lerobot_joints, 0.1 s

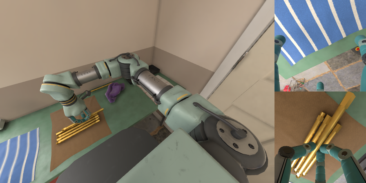R joints 92 6 -94 92 -121 104 52, 460 48 803, 0 0 -100, -100 -1 0, 6, tips 0 -19 147, 7 4 147, -5 4 147. L joints 37 83 -36 120 -133 115 -94, 347 446 790, 0 0 -100, 0 -100 0, 142, tips 0 82 147, 71 -41 147, -71 -41 147. Torso joints 224. Base. Head -35 45. Camera 92 -44 1262, 58 -41 -71, -57 -82 0
{"right_j1.pos": 91.8, "right_j2.pos": 6.4, "right_j3.pos": -93.8, "right_j4.pos": 92.2, "right_j5.pos": -121.1, "right_j6.pos": 104.4, "right_j7.pos": 52.1, "right_grip.pos": 4, "right_thumb_x.pos": 0.0, "right_thumb_y.pos": -18.9, "right_thumb_z.pos": 146.9, "right_index_x.pos": 6.6, "right_index_y.pos": 3.9, "right_index_z.pos": 146.6, "right_middle_x.pos": -5.3, "right_middle_y.pos": 3.8, "right_middle_z.pos": 146.8, "left_j1.pos": 37.1, "left_j2.pos": 82.8, "left_j3.pos": -36.2, "left_j4.pos": 120.3, "left_j5.pos": -132.6, "left_j6.pos": 114.9, "left_j7.pos": -93.6, "left_grip.pos": 100, "left_thumb_x.pos": 0.0, "left_thumb_y.pos": 82.0, "left_thumb_z.pos": 146.6, "left_index_x.pos": 71.1, "left_index_y.pos": -41.0, "left_index_z.pos": 146.5, "left_middle_x.pos": -71.1, "left_middle_y.pos": -41.0, "left_middle_z.pos": 146.5, "t1.pos": 223.6, "forward.pos": 0.0, "left.pos": 0.0, "turn_left.pos": 0.0, "pan.pos": -35.0, "tilt.pos": 44.9}

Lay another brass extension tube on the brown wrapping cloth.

{"right_j1.pos": 89.9, "right_j2.pos": -0.2, "right_j3.pos": -94.5, "right_j4.pos": 85.1, "right_j5.pos": -122.0, "right_j6.pos": 103.0, "right_j7.pos": 52.7, "right_grip.pos": 0, "right_thumb_x.pos": 0.0, "right_thumb_y.pos": -13.2, "right_thumb_z.pos": 144.2, "right_index_x.pos": -0.4, "right_index_y.pos": -0.2, "right_index_z.pos": 142.4, "right_middle_x.pos": 2.1, "right_middle_y.pos": -1.2, "right_middle_z.pos": 142.3, "left_j1.pos": 37.1, "left_j2.pos": 82.8, "left_j3.pos": -36.2, "left_j4.pos": 120.3, "left_j5.pos": -132.6, "left_j6.pos": 114.9, "left_j7.pos": -93.6, "left_grip.pos": 100, "left_thumb_x.pos": 0.0, "left_thumb_y.pos": 82.0, "left_thumb_z.pos": 146.6, "left_index_x.pos": 71.1, "left_index_y.pos": -41.0, "left_index_z.pos": 146.5, "left_middle_x.pos": -71.1, "left_middle_y.pos": -41.0, "left_middle_z.pos": 146.5, "t1.pos": 223.6, "forward.pos": 0.0, "left.pos": 0.0, "turn_left.pos": 0.0, "pan.pos": -35.0, "tilt.pos": 44.9}
